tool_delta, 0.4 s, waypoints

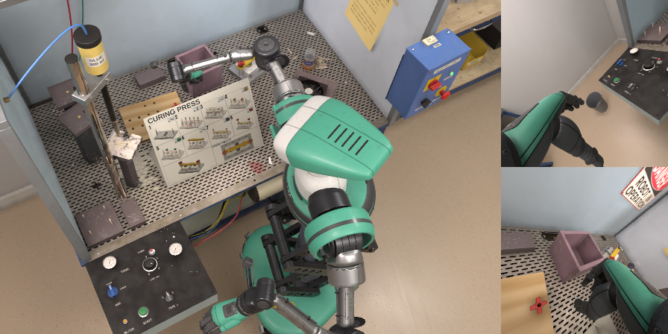R -186 1613 1346, 0 100 0, 38 0 92, 15, tips 15 26 125, 15 67 125, 6 44 74, -10 41 66, -22 39 59. L -22 1503 402, 0 100 0, 97 0 25, 96, tips 15 12 123, 21 -106 124, 4 -106 125, -13 -107 122, -28 -104 102. Base. Camera 1758, 3 86 52, 100 -4 0

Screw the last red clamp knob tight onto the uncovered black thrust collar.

R539462563500500496499t500500499i500500500m499500500l500500500 L500500500 B500500500
